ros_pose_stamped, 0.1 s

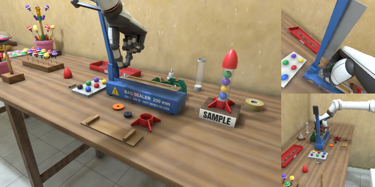R 652 -195 140, 0 0 -100, 100 -5 0, 9, tips 21 45 176, 22 88 178, 9 64 88, -14 60 80, -31 59 72. Base. Camera 59 -600 344, 79 45 -42, 49 -87 0
pose: {position: {x: 0.6518, y: -0.1950, z: 0.1401}, orientation: {x: 0.725, y: 0.689, z: -0.002, w: 0.001}}
gripper: {position: 0.0091}
thumb: {thumb_x: 0.0215, thumb_y: 0.0452, thumb_z: 0.1764}
index: {index_x: 0.0218, index_y: 0.0876, index_z: 0.1780}
middle: {middle_x: 0.0094, middle_y: 0.0636, middle_z: 0.0885}
ring: {ring_x: -0.0141, ring_y: 0.0602, ring_z: 0.0799}
little: {little_x: -0.0312, little_y: 0.0590, little_z: 0.0724}
base: {forward: 0.0000, left: 0.0000, turn_left: 0.000}

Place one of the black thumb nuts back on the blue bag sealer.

pose: {position: {x: 0.6513, y: -0.1954, z: 0.1343}, orientation: {x: 0.725, y: 0.689, z: -0.001, w: 0.001}}
gripper: {position: 0.0000}
thumb: {thumb_x: 0.0223, thumb_y: 0.0556, thumb_z: 0.1735}
index: {index_x: 0.0229, index_y: 0.0782, index_z: 0.1755}
middle: {middle_x: 0.0093, middle_y: 0.0636, middle_z: 0.0884}
ring: {ring_x: -0.0142, ring_y: 0.0606, ring_z: 0.0798}
little: {little_x: -0.0302, little_y: 0.0590, little_z: 0.0729}
base: {forward: 0.0000, left: -0.0001, turn_left: 0.000}
